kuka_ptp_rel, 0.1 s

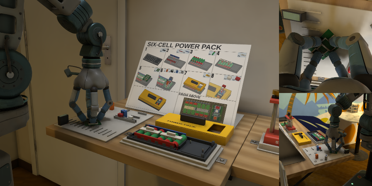R joints 9 20 0 134 1 48 27, 446 -153 829, -4 1 -100, 55 -83 -3, 33, tips 0 -26 157, 26 0 158, 0 26 157, -26 0 157. Torso joints 490. Base. Camera -248 -485 1095, 94 23 -24, 24 -97 2

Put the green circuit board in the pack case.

GRIP(24.2)
SET_thumb({thumb_x 0.0, thumb_y 2.1, thumb_z 0.0})
SET_index({index_x -2.5, index_y 0.0, index_z 0.0})
SET_middle({middle_x 0.0, middle_y -2.5, middle_z 0.0})
SET_ring({ring_x 2.6, ring_y 0.0, ring_z 0.0})
